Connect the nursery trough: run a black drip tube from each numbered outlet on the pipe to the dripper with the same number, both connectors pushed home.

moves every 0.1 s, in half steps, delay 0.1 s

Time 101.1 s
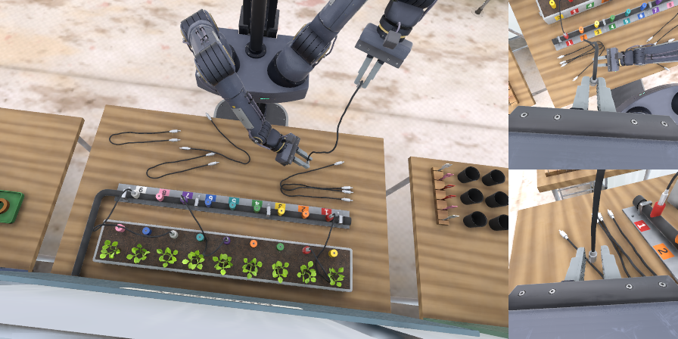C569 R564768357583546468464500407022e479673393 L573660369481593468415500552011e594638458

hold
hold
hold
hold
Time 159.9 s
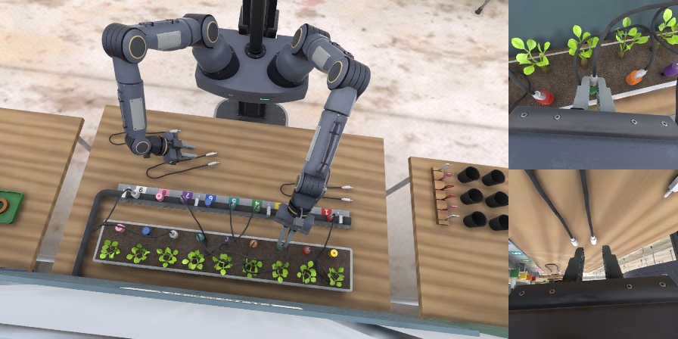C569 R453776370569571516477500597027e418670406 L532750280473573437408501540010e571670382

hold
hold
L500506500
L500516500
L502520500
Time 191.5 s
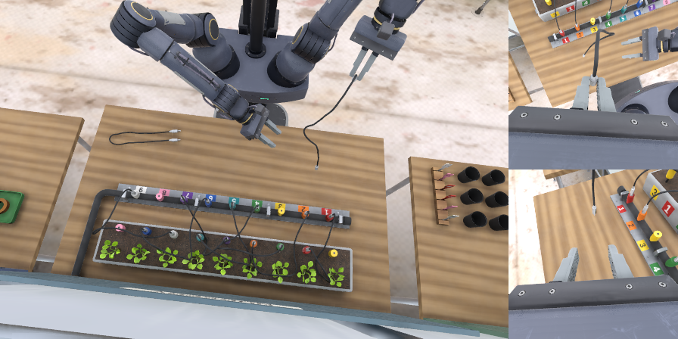C569 R529738367573562471463500407044e426659411 L571660374480593468415500553011e593638463

hold
hold
hold
hold
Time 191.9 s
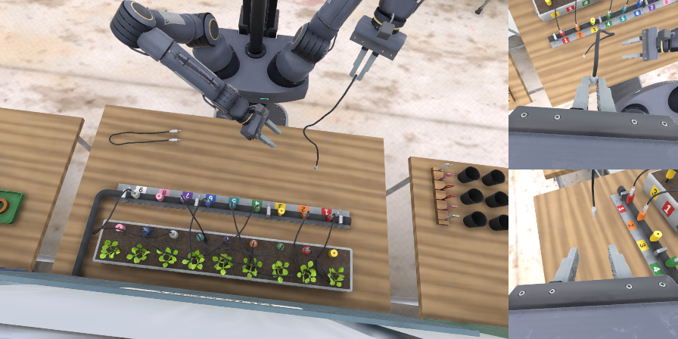C569 R529738367573562471463500407044e426659411 L571660374480593468415500553011e593638463

hold
hold
hold
hold
hold
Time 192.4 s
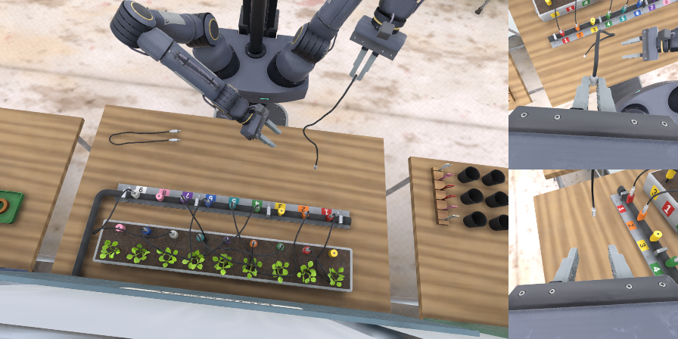C569 R529738367573562471463500407044e426659411 L571660374480593468415500553011e593638463

hold
hold
R516514498498502498500
R535530490498504496500
R558542483497508494500
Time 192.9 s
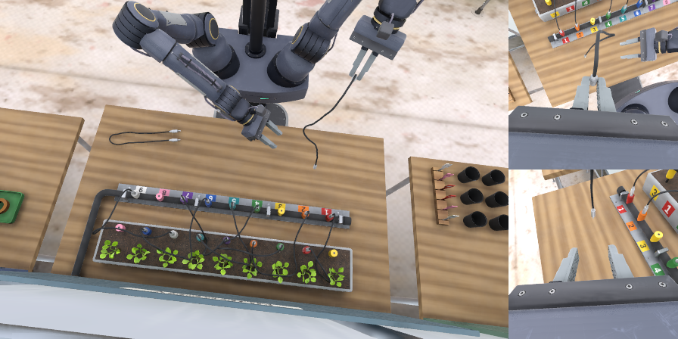C569 R531740366574561470462500407044e428659410 L571660374480593468415500553011e593638463

R570550478495512493500e622496461
R575552473493514493500e633504464
R581552470493516491500e633518466
R581546466495516489500e621532471
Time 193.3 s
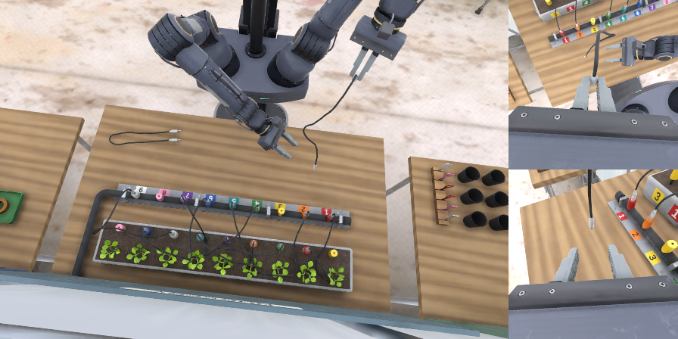C569 R547751361574556462455499411044e452659401 L571660374480593468415500553011e593638463

R578540464495516489500e608540477
R568528466495512493500
R557518471498506496478
R540508477
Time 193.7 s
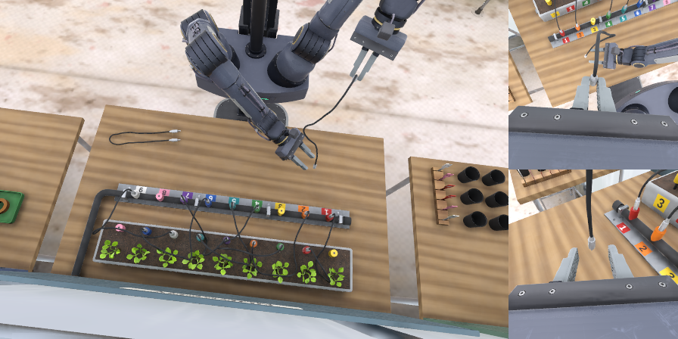C569 R563759353573550454447500415044e474667396 L571660374480593468415500553011e593638463

R524504485
R511500495
hold
hold
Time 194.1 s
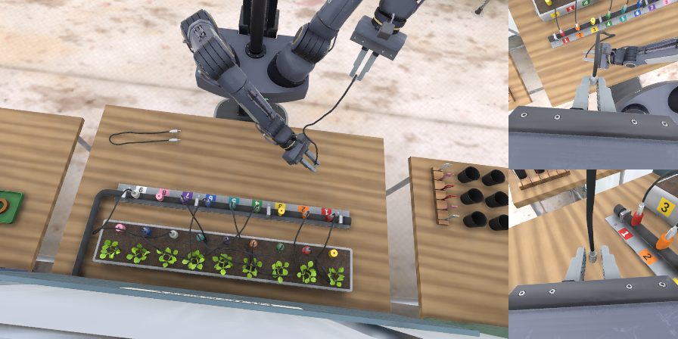C569 R568761350573549453446500416022e479670395 L571660374480593468415500553011e593638463

R496498502500500500478
hold
hold
hold
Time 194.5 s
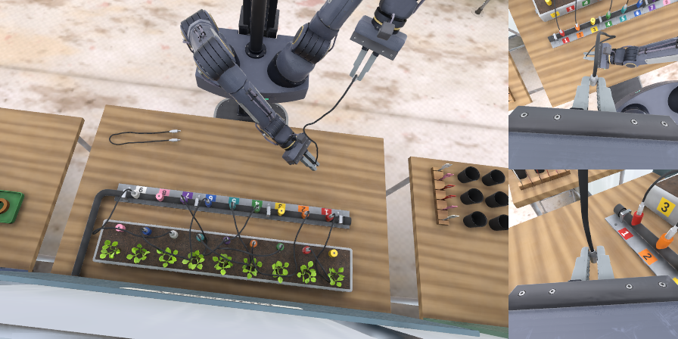C569 R568761350573549453446500416010e479670395 L571660374480593468415500553011e593638463

hold
hold
hold
R484496482500506502500 L494512487496496500500
R465494460502514504500 L488528467494492501500
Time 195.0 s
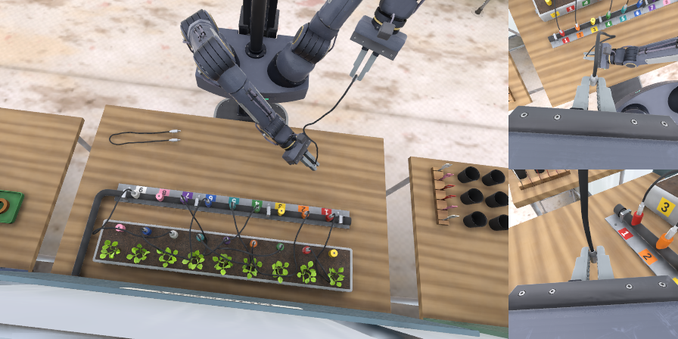C569 R568761350573550453446500416010e479670395 L571660374480593468415500552011e593638463

R449490440506522503500 L482544450490486503500
R435486425507528505500 L480554436484480504500
R430484420507534507500 L480558432481474506500
R430486422507538507500 L480560432479472509500
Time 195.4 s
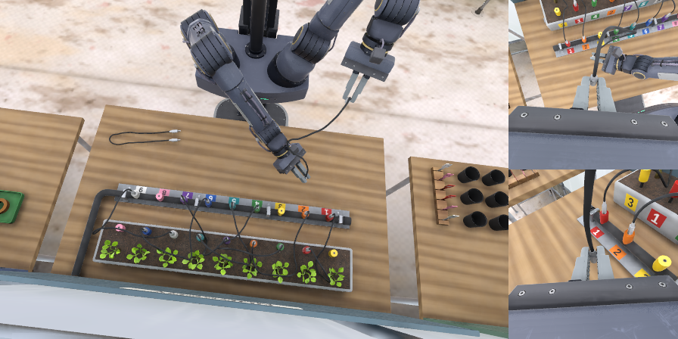C569 R556759335562554443432501427010e477667396 L568671362483589458409502542011e592638461

R430492422507540507500 L480560432479474509500
R432498419507540507500 L480558432479478509500
R441508430505538505500 L479552440483482506500
R455520447502532504500 L482542452489488505500
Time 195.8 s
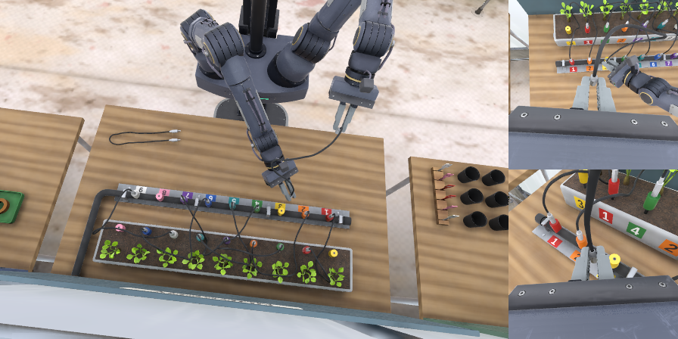C569 R542758318541560432414501449010e485664401 L564684347486581443403501524011e591637457

R472526465500520502500 L488530465494494503500
R486524484498508502500 L493518479
R493516495 L495508491
L496502498
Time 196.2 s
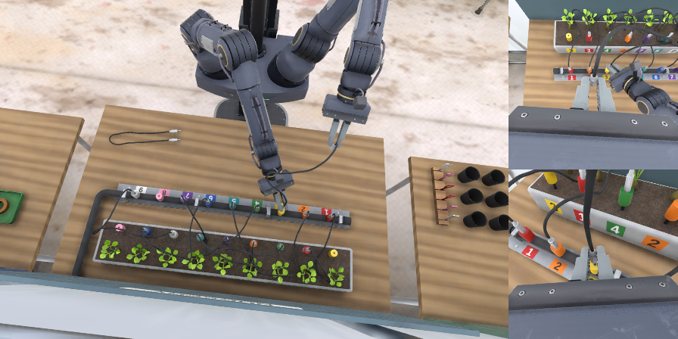C569 R537763311531561427408499460010e495669402 L562690339487579440402500520011e589636451

hold
hold
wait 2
L496496502
hold
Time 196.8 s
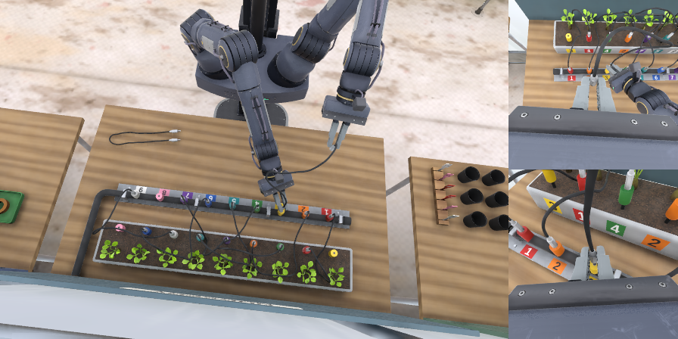C569 R537764311531561427408499460010e495670402 L562690339487579440402500520011e589636450

hold
hold
R498508500
R498518500
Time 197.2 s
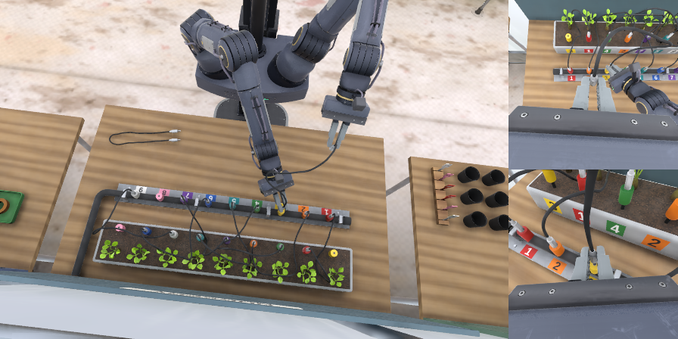C569 R537764311531561427408499460010e495670402 L561690339487579440402500520011e589636450

R498520500
R498516502
R498516504502500500500
R497518506
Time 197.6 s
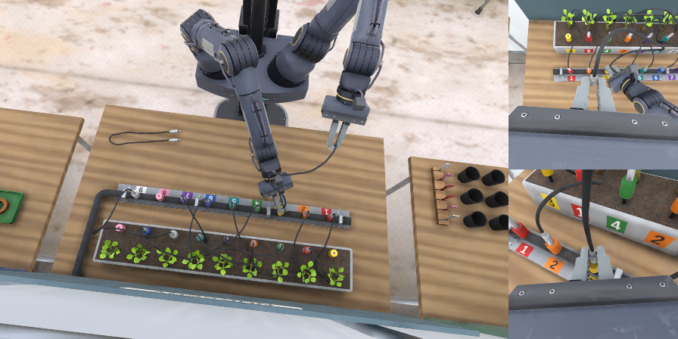C569 R537768310531561427408499460010e495673400 L561690339487579440402500520011e589636450

R495516507
hold
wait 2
R493522509506500503500
R491534511
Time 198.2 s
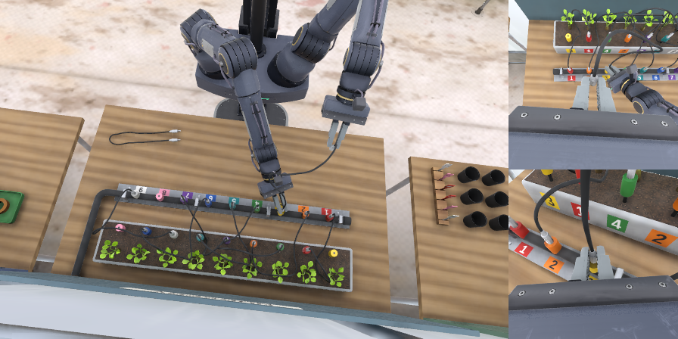C569 R537769310531560427408500460010e495674399 L561690339487579440402500520011e589636450

R490548515509500505500
R488558518511500507500
R488554518513500507500
R488546516
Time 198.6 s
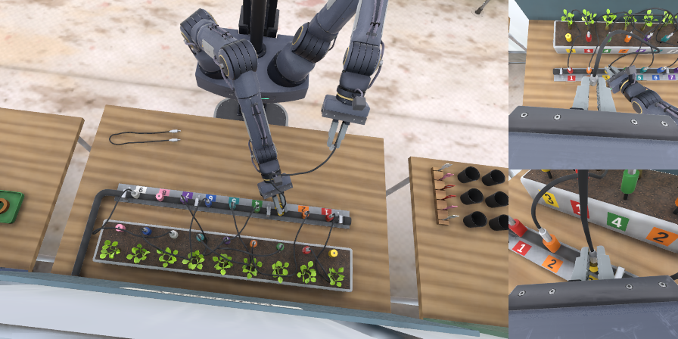C569 R537771311531560426408499460010e495675398 L561690339487579440402500520011e589636450

R491530511511500505500
R495514507508500503500
R495510507
hold
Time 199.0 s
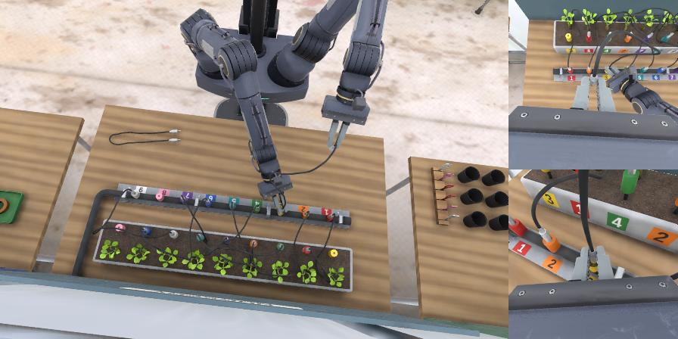C569 R537771311532560426408500460010e495675398 L561690339487579440402500520011e589636450

hold
hold
R497502504502500500500
R498496502500500500514
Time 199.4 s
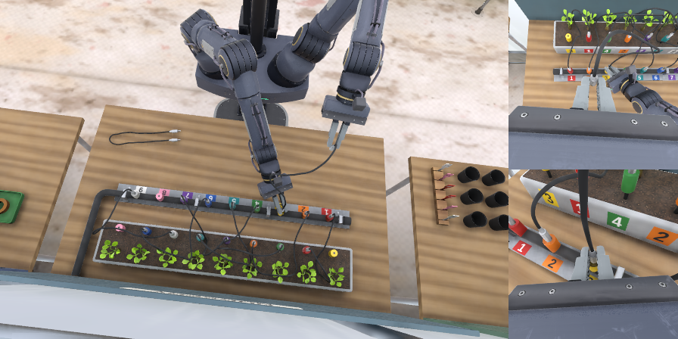C569 R537771310532561427408500460010e495675398 L561690339487579440402500520011e589636450

R498494502500500500500
hold
hold
hold
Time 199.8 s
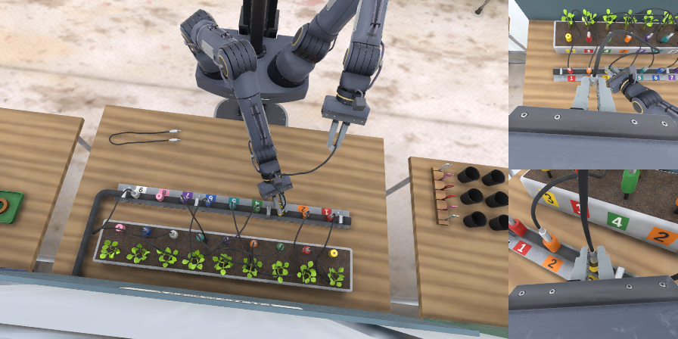C569 R537770310532561427408500460019e495675398 L561690339487579440402500520011e589636450

hold
R497498504
R483484522
R465470544
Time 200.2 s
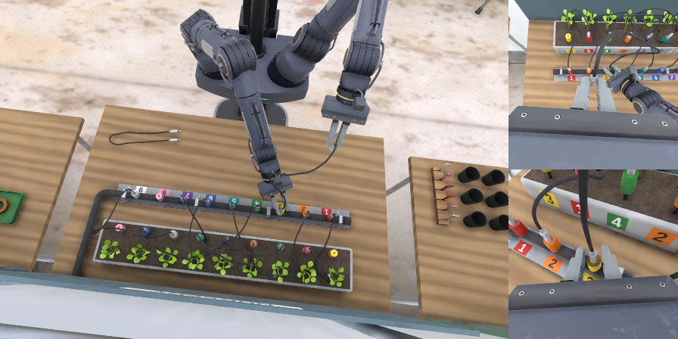C569 R536770311532561427408500460024e495674399 L561690339487579440402500520011e589636450

R437464566503502496500
R414468577507504489500 L498498500
R399474581517510478500 L502502482498496498500
R394482577526516467500 L507506461498492498500
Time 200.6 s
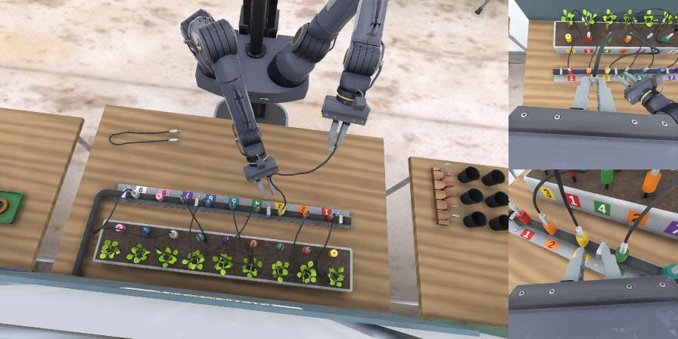C569 R522763326533562429408507463024e481662402 L562690338488579440402500520011e589636450

R394488571531520460500 L513514442498490498500
R393492569535520458500 L518522431496488497500
R399494564535520460500 L516528432493486495500
R404496560536522463500e351514550 L515530438493486495500
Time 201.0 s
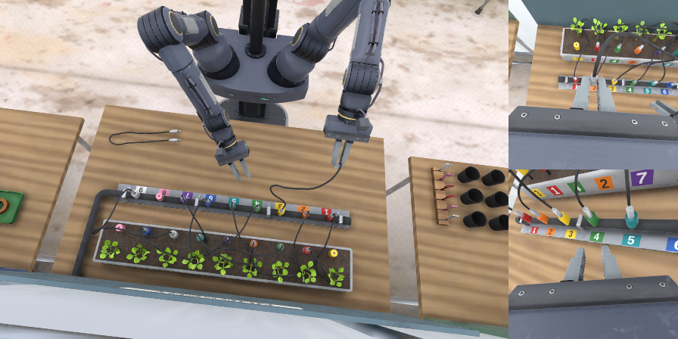C569 R499760341542567439410540482024e445657405 L565694325494578437401502512011e586636439

R410498557538522465500e366522558 L515532442494486497500
R414502555538520467500 L516534446494488499500
R413504551537522469500 L514536448494488499500
R408504553543524469500 L515542444496488497500
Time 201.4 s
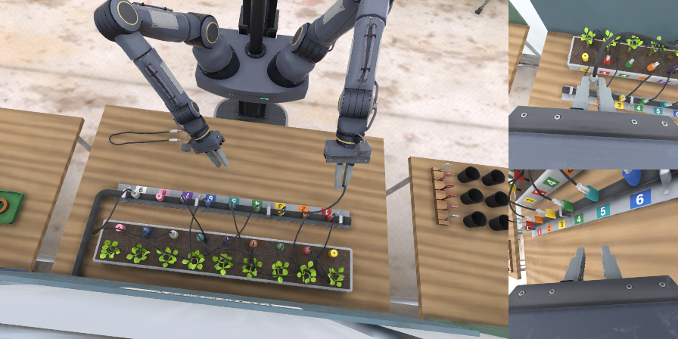C569 R480760353551571450423563510024e414661417 L568702312502575434400504502011e583638427

R402504556549526468500 L515548438496488497500e466520434
R396508557551530468500 L517554436494486499500
R398510558553530470500 L515558438494486501500
R402512558553530474500 L515560442494490501500
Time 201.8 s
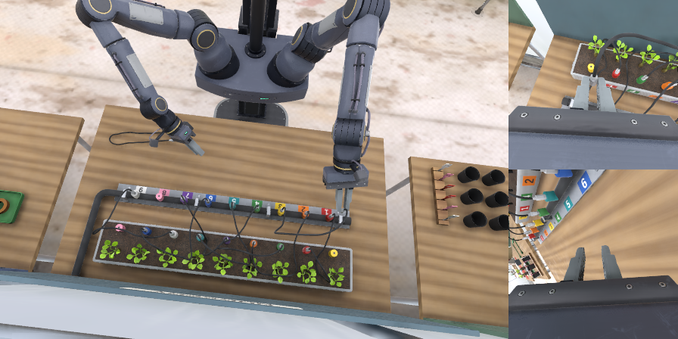C569 R458762364559573465445568549024e393671437 L571713298510573433400506492011e576643413

R402514556555530475500 L517564444496492502500
R404516554558530479500 L518566448497492504500
R403518552558530481500 L514570448497492504500
R407522549559530485500 L512572452498494504500
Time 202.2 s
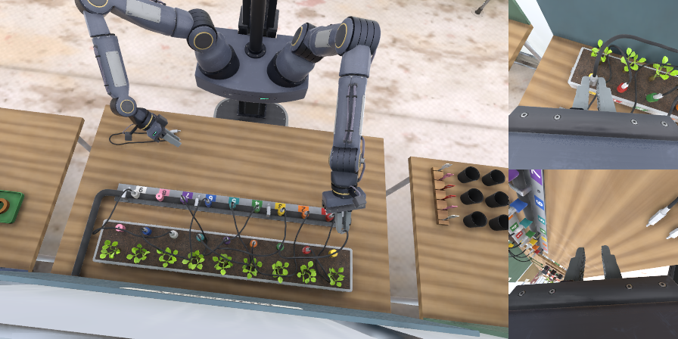C569 R437765376566573482470547583024e389672447 L574728285513572432401504485011e572652399

R409528549561530487500e490522487 L509574457499496506500
R425528543555526489500 L508570467498496504500
R438530536548522494500 L505562475
R457530525532514498500 L502546486
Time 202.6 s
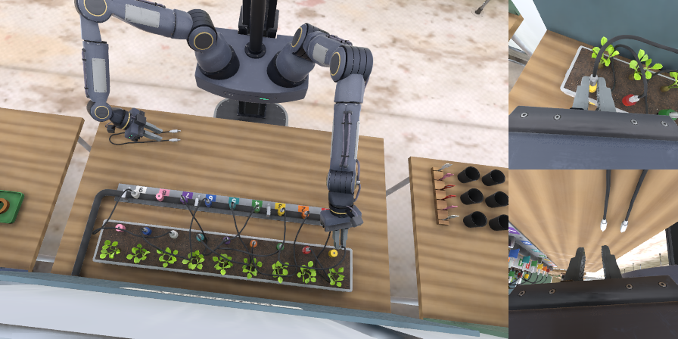C569 R419770386571571498492510599024e388675445 L576743276513572432402500482011e571663387

R476530515514506498500 L501530494
R487522510 L502516500
L502506502
hold
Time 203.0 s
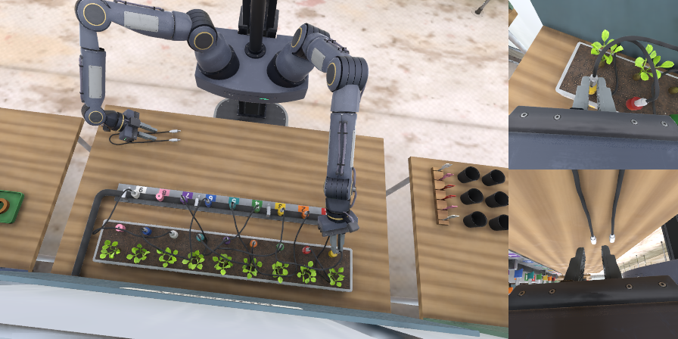C569 R414776388571570502497500600024e386680442 L576750275513572431402500482011e569669383

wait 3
L502498502
R504496500 L506498501
hold
hold
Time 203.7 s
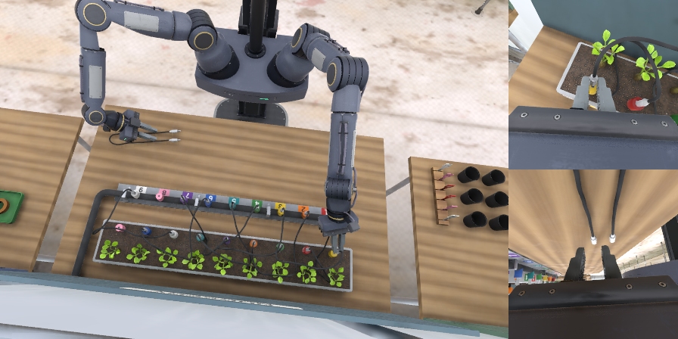C569 R414776388571570502497500600024e386680442 L577750275513572432402501482011e570669383

hold
L498508500
L496516500
L496520500
L500518502
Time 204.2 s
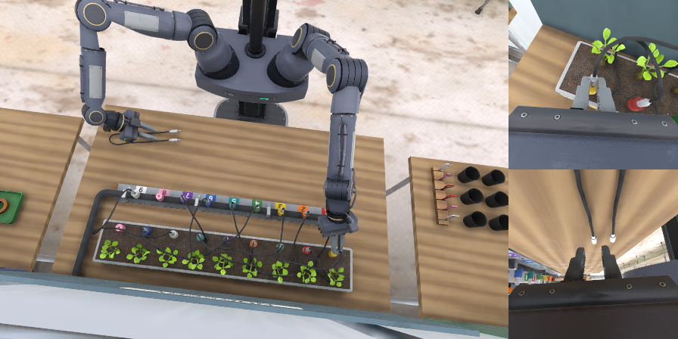C569 R414775388571570502497500600024e386680442 L576751274513572432402500482011e569670382

L500518504
L501518506502500502500
L501516506
hold
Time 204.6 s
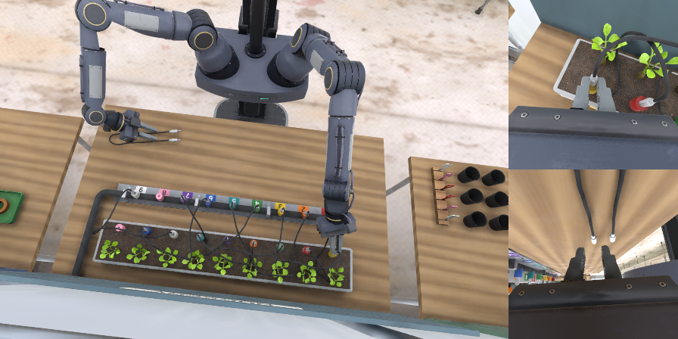C569 R414775388571570502497500600024e386680442 L576754274513571431402500482011e568671381

hold
hold
L499524508506500501500
L499536512508500501500
L500550514510500501500
